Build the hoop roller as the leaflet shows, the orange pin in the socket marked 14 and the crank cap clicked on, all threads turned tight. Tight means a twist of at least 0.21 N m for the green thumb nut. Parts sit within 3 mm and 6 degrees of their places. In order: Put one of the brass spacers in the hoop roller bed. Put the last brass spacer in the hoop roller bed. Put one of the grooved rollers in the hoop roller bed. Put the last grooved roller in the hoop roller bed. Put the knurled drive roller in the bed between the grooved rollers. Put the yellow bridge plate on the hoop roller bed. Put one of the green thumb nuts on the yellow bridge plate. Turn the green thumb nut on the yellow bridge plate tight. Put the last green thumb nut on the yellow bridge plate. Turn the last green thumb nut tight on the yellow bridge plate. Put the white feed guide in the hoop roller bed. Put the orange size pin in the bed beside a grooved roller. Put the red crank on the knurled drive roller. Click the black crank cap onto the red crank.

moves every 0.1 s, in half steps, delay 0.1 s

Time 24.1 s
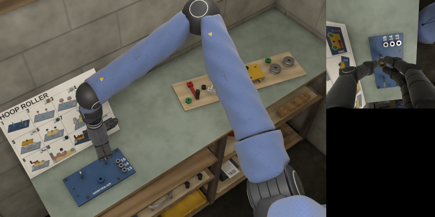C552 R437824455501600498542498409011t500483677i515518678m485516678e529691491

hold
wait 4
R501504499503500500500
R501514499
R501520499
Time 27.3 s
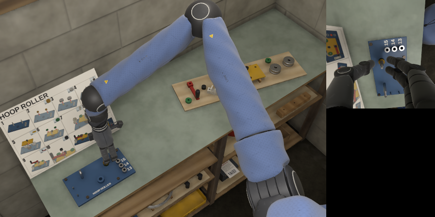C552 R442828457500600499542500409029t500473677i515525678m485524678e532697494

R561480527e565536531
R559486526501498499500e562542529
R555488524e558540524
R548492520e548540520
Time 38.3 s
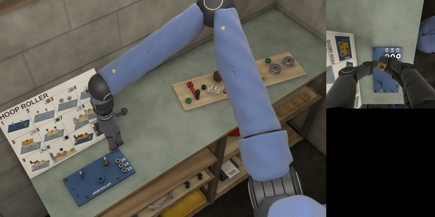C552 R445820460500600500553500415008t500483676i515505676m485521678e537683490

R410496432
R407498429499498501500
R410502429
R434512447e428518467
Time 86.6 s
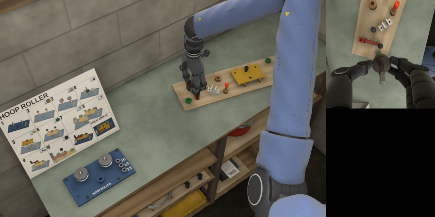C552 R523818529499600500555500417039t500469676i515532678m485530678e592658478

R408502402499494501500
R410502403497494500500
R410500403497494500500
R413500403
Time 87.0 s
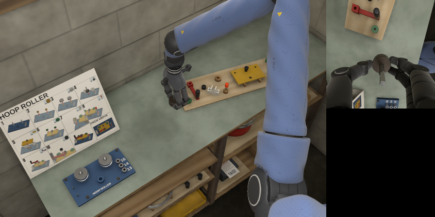C552 R503819509500600500559500419039t500469676i515532678m485530678e583660481

R413500403499496501500
R410498403499494501500
R413500403499494501500e428528518
R411500402500494500500e419528515
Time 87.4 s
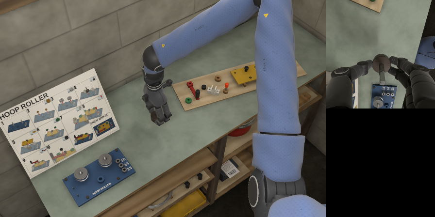C552 R487820492500600499561500421039t500469676i515532678m485530678e574664484

R413500403500494500500e415528511
R413500403499494501500e415534511
R417500408e419540512
R423500413499496501500e428558521
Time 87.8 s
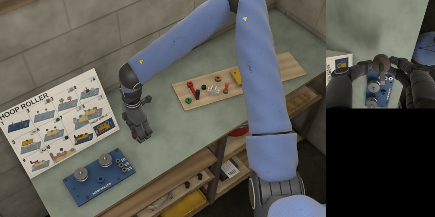C552 R468821472500600500564500424039t500469676i515532678m485530678e556669486

R425500419499494501500e435570525
R430500423e428548507
R432498426499496501500e418510480
R430500421499496501500e404492460
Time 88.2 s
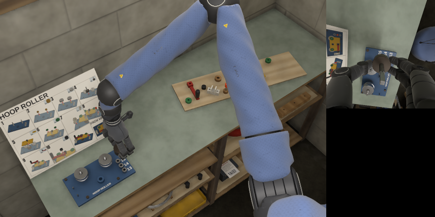C552 R452822455500600499567499425039t500469676i515532678m485530678e540678488

R427508418499494501500
R435526429
R452538446500496503500
R476540470
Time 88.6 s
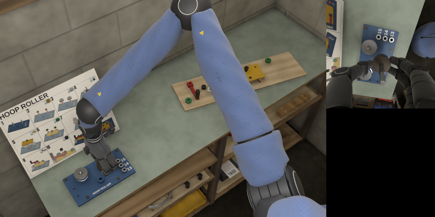C552 R437825439501600500569499428039t500469676i515531678m485530678e519676478

R494528491
R503514500
hold
hold
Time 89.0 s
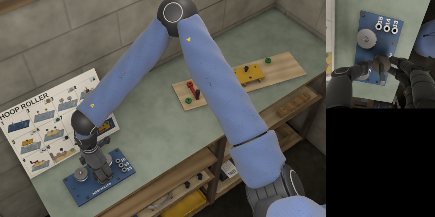C552 R434832436500600500570500428039t500469676i515532678m485530678e511679476

hold
hold
R503494500
R504492501
hold
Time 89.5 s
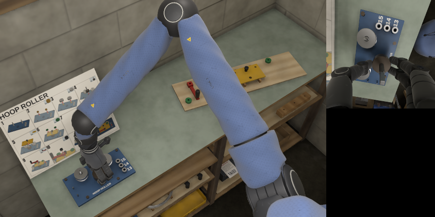C552 R434832436500600499570500428039t500469676i515532678m485530678e512679476

hold
hold
hold
hold
R503494497
hold
hold
R501494499
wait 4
R501502499500502500500
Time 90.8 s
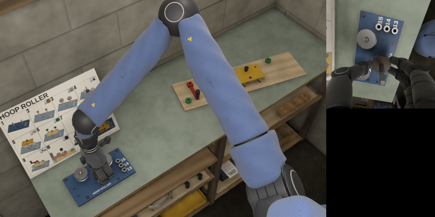C552 R434832436500600499570500428039t500469676i515532678m485530678e512679476

R500508497500504500500
R500510497
R503508497
R503506497
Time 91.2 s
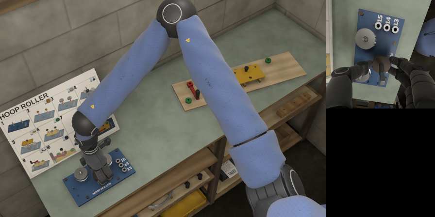C552 R434835436500600499568500427039t500469676i515532678m485530678e511681476

R503506497
R501506499
R501508499
R501506499
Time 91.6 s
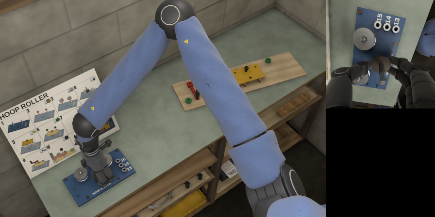C552 R434837436500600499568500427039t500469676i515532678m485530678e510682476

R503504497
hold
hold
R501494499
hold
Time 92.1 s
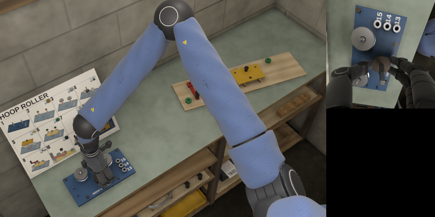C552 R434839436500600499568500427039t500469676i515531678m485530677e509683476

R501498499t500510497i500491498m500493499
R501496499t500504499i500497499m500498499
R501494499t500499500i500501500m500501500
R501494499t500498500i500502500m500502500
R503490497t500497500i500503500m500503500
R503476497t500496500i500504500m500504500
R503458500t500495500i500504500m500505500
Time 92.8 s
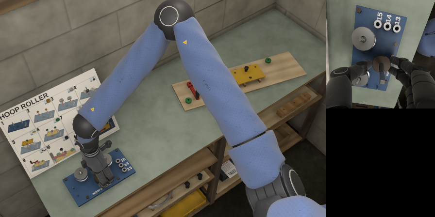C552 R434838436500600499568500427044t500466677i515534678m485532678e509683476

R513426510500504500500
R527402521500510500500i500501500
R547408538500516500500t500499500
R562432551500520497500
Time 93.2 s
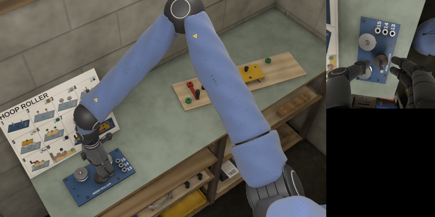C552 R436825438499600499566500425053t500462677i515538678m485537678e519677478

R570460560500524497500
R572480561501526499500
R575494561501526499500
R576500563503526497500e575498519
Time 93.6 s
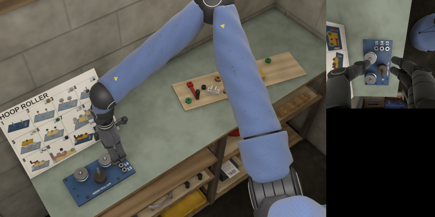C552 R450816450498600498553500415053t500461677i515538678m485537678e540678488

R578502564501526496500e561448485
R579500565503526497500e554430469
R583500570501528499500e569458485
R589502575500530500500e585488503
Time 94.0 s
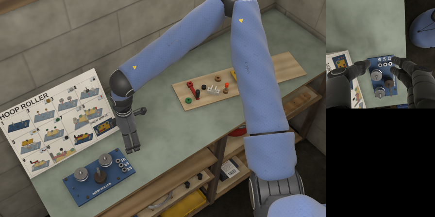C552 R465816463499600499537499407054t500461677i515538678m485537678e555671487

R592504581500532500500e589498507
R596504582501532499500e585494500
R600504584503534497500e581490493
R600502584501534499500e578486488
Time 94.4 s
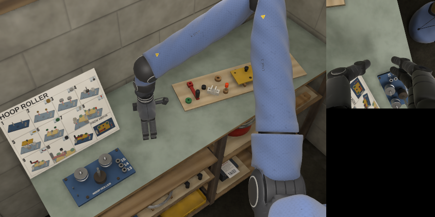C552 R484818480499600498515498401054t500461677i515538678m485537678e575668487

R599502582501534499500
R600502584501534499500
R600504584501534499500
R600504587501534499500
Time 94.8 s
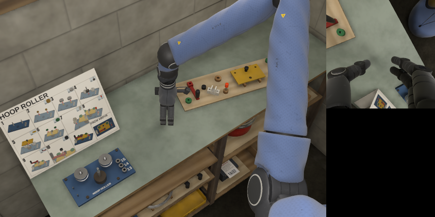C552 R507820500499600498487498401054t500461677i515538678m485537678e595664483

R600504584501534499500
R599502582501534499500
R599502582501534499500
R599502585503534500500
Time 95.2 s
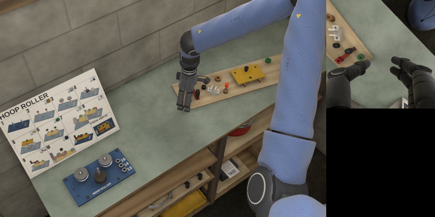C552 R525821515499600498466498406054t500461677i515538678m485537678e604663480

R600504584503534500500
R599504582501534499500
R600504584501534499500
R599504582501534499500
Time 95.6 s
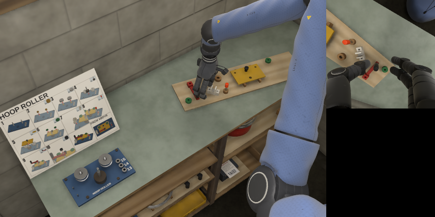C552 R545823533499600498444498417054t500461677i515538678m485537678e613664478

R600502584501534499500
R597502584501534499500
R597504584503534497500
R597504584503534497500e497526520
